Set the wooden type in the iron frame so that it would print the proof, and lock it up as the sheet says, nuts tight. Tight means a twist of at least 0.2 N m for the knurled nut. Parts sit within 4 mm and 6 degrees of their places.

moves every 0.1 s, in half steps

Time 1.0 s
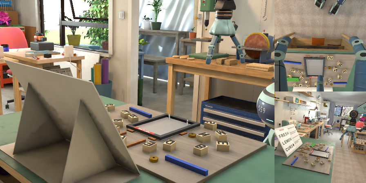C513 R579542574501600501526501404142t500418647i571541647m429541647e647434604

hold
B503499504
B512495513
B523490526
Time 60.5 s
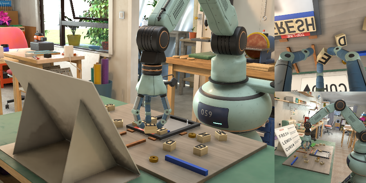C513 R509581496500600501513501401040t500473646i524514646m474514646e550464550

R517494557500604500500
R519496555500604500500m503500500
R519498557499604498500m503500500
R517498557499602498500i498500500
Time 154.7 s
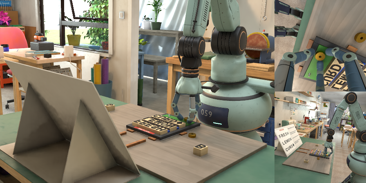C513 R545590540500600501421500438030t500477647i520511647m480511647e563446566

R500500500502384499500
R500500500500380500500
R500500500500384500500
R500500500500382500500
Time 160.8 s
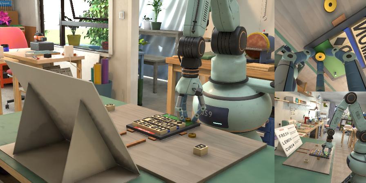C513 R545590540500600501403500523030t500477646i520511646m480511646e563446566

R500500500502384499500
R500500500500382500500
R500500500500382500500
R500500500500384500500
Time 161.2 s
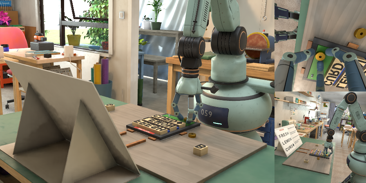C513 R545590541500600501421501438030t500477646i520511646m480511646e563446566

R500500500500384500500
R500500500500382500500
R500500500502382499500
R500500500502380499500
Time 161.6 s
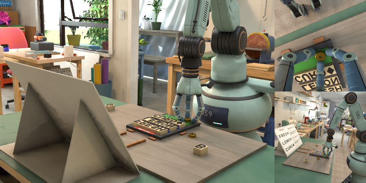C513 R545590541500600501488501401030t500477646i520511646m480511646e563446566

R500500500500382500500
R498500501500384500500
R500500500500384500500
R500500500500384500500
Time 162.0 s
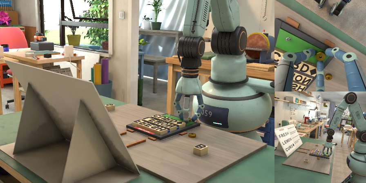C513 R545590541500600501570500428030t500477646i520511646m480511646e563446566

R500498500500382500500
R500498500500380500500
R500500500500382500500t500504500i496498500m503498500
R500502500500382500500
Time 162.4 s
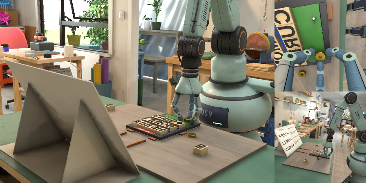C513 R545590540501600501598499521029t500478646i520511647m481511646e563446566

R500500500500390500500t500504500i496498500
R500500500500430500500t500504500i496498500m503498500
Rt500499500i500499500m503498501
Rt500502499i497498498m501499499
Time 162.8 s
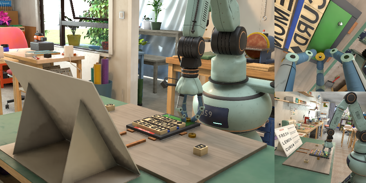C513 R545590540501600501574499568022t500481647i516510647m483509647e563446566

R500500500500500500500t500505497i493495496m505497497
Rm506497496
R500500500500508500500t500504499i495496498m504498498
R500498500500550500500t500504499
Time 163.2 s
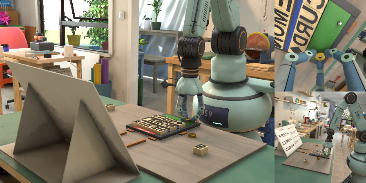C513 R545590541501600501575499566021t500482646i516509646m484509646e563447566

R500498500500594500500
R500500500500612500500i494497497
R500500500500614500500t500505498i493496497m504497498
R500500500500618500500i492496496m505496497
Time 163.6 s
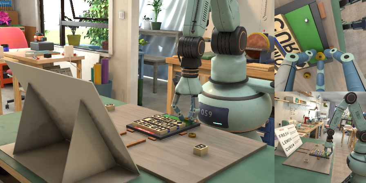C513 R545590540501600501598500483021t500482646i516509646m484509646e563446566

R500500500500616500500t500506497m506496497
R500500500500618500500
R500498500500616500500i492495496
R500498500500616500500
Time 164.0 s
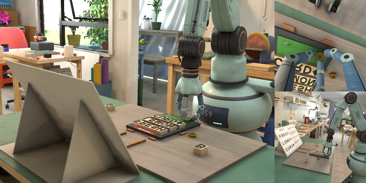C513 R545590540500600501549500413020t500482646i516509646m485509645e563446566

R500500500500616500500
R500500500500618500500
R500498500500618500500
R500498500500616500500
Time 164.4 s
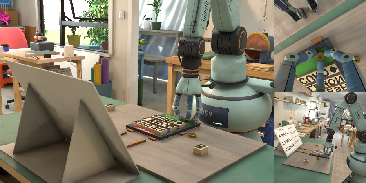C513 R545590540500600501463501407020t500482646i516509646m485509645e563446566

R500498500500618500500
R500498500500618500500
R500498500500618500500i492496496m505495498
R500498500500616500500
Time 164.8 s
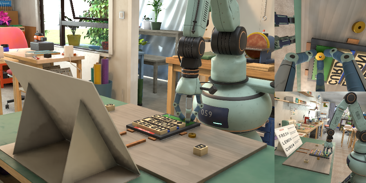C513 R545590540500600501404501472020t500482646i516509646m485509646e563447566

R500498500498616501500
R500498500498616501500
R500498500500618500500
R500500500500618500500
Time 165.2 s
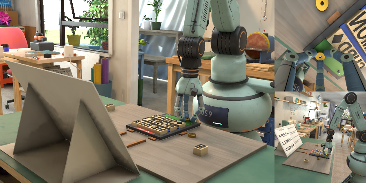C513 R545590540500600501417500556020t500482646i515509646m484509646e563447566

R500498500500616500500
R500498500500616500500
R500498500500618500500
R500498500500616500500
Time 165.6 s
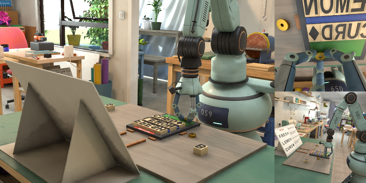C513 R545590540501600501492499600020t500482646i515509646m484509646e563447566

R500498500500606500500t500504498i495496497m504497497
R500498500500572500500t500501499i498499499m501499499
R500498500501534502500t500499500i501501500m499501500
R500498500501512502500t500497500i503502500m497501500
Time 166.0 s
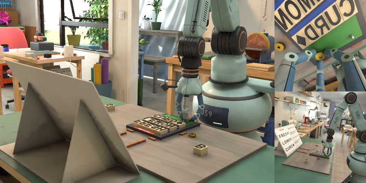C513 R545590540500600501537499593023t500481646i516510646m483510646e563446566

hold
hold
Rt500499500m499501500
R500500500500492500500t500499500i501500500
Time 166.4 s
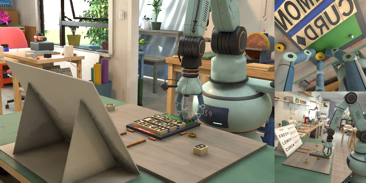C513 R545590540500600501536499593027t500478646i519511646m481510646e563446566

R500500500500450500500m499501500
R500500500500406500500i501500500
R500500500500386500500m499501501
R500500500500384500500
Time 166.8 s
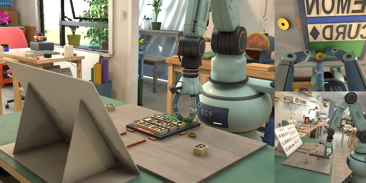C513 R545590540500600501468499595029t500478646i520511646m480511646e563446566

R500500500502382499500
R500500500502380499500
R500502500499382498500t500499501
R500500500499384498500
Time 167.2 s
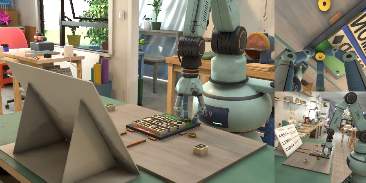C513 R545590540501600501406500533030t500477647i520511646m480512647e563446566

R498500501500384500500
R500500500500384500500
R501500502500382500500
R500500500500384500500
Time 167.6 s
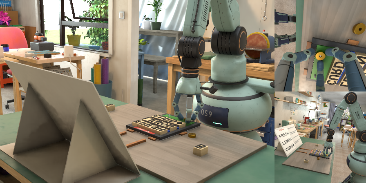C513 R545590541500600501415501448030t500477647i520511646m480512647e563446566

R500500500500384500500
R500500500500382500500
R500500500500382500500
R500500500500382500500
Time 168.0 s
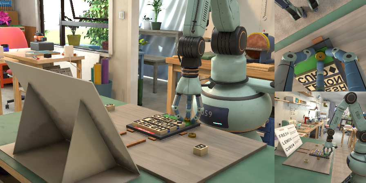C513 R545590541500600500488501401030t500477647i520511646m480512647e563446566

R500500500500384500500
R500500500502382499500
R500500500502382499500
R500500500500380500500
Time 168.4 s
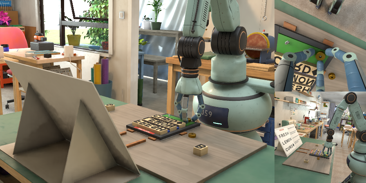C513 R545590541501600501570500428030t500477647i520511646m480512647e563446566

R500500500500382500500
R500500500500382500500
R500500500500380500500
R500500500500382500500t500506500i496498501m505497500
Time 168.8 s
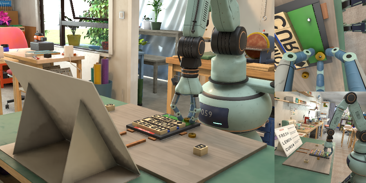C513 R545590541500600501599499510030t500477647i520511646m480512647e563446566

R500500500500382500500
R500500500500390500500t500506500i496498500m505497500
R500500500500432500500t500503499i497498499m503498499
R500500500500476500500t500505497i494496496m507497496
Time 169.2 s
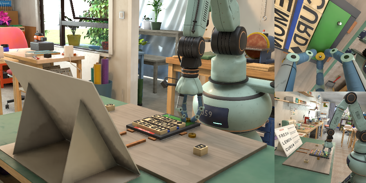C513 R545590540500600501574499567022t500482647i516510647m483509647e563446566

Rt500507496i492494495m510496495
hold
R500498500500508500500m509497496
R500498500500550500500
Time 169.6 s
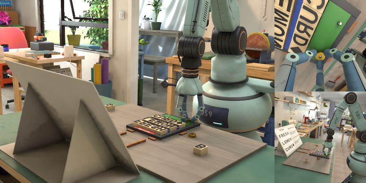C513 R545590540500600501579499561020t500482646i516509646m484509646e563447566

R500498500500594500500
R501498502500612500500t500505498i493496497m507497497
R501498502500616500500t500506498m507496497
R500498500500616500500
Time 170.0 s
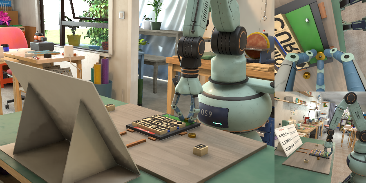C513 R545590540501600501600499494020t500482646i516509646m485509646e563447566

R500500500500618500500i492496496
R501500502500614500500t500506497
R501498502500616500500
R500498500500618500500
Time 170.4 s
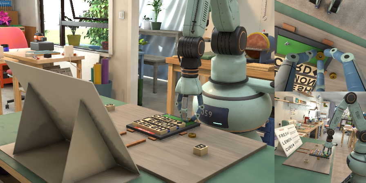C513 R545590541501600501548500412020t500483646i516509646m485510646e563446566

R500498500500618500500
R500498500500616500500
R500498500500618500500
R500498500500618500500i491497496m506495496
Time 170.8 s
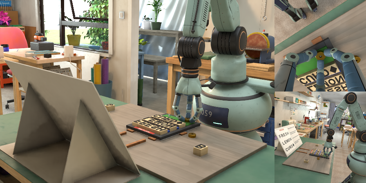C513 R545590541500600501463501407020t500482646i517509646m485509646e563446566

R500498500500618500500
R500498500500618500500
R500498500500618500500
R500498500500616500500
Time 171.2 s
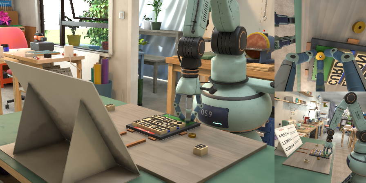C513 R545590541500600501408501461020t500482646i516509646m485509646e563447566

R500498500500616500500
R500498500500614500500
R500498500500618500500
R498498501501618502500
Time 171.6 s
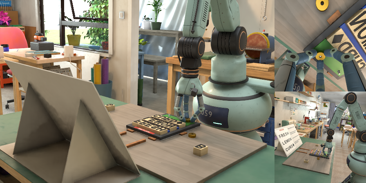C513 R545590541501600501417500556020t500482646i516509646m485509646e563447566

R498498501501616502500
R500498500500618500500
R500498500500614500500i493496497
R500498500500616500500
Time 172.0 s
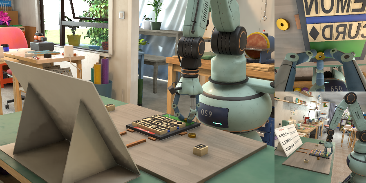C513 R545590540501600501491499600020t500482646i516510646m484509646e563447566

R500498500500610500500t500505498i495497498m505497498
R498500501501574502500t500502499i498499499m502499499
R498502501501532502500t500499500i501501500m499500500
R500502500500512500500t500496500i503502500m497501500
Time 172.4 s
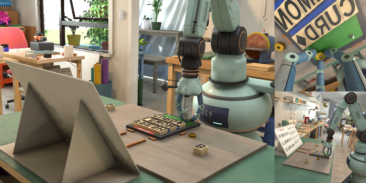C513 R545590540500600501537499593022t500481646i517510646m484510646e563447566

Rm497501500
hold
hold
R500500500500450500500
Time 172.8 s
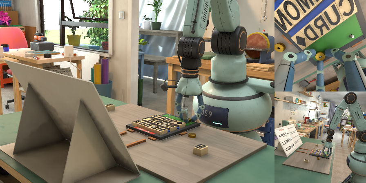C513 R545591540500600501533499595026t500479646i518511646m482510646e563447566

R500498500500400500500t500498500i502501500m498501500
R500498500500382500500i501500500m499500500
R500498500500384500500t500499500m499501500
R500500500500384500500
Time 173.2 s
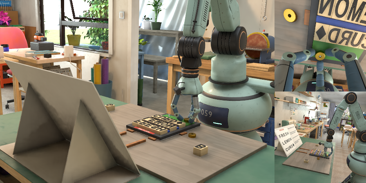C513 R545590540500600501448499586029t500477646i519511646m481511646e563446566

R501500502500382500500
R501500502500380500500
R500500500500384500500
R500500500500384500500i501500501
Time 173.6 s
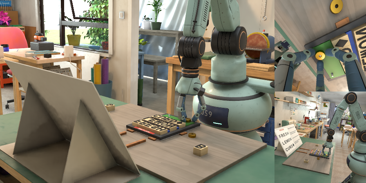C513 R545590541500600501401500511029t500477646i519511646m480511646e563446566

R500500500502384499500
R500500500502386499500
R499500498500382500500
R500500500500380500500
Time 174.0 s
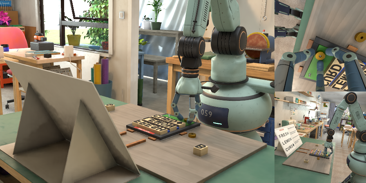C513 R545590540500600501421500439030t500477646i520511647m480511646e563446566

R500500500500380500500
R500500500500384500500
R500500500502382499500
R500500500502382499500
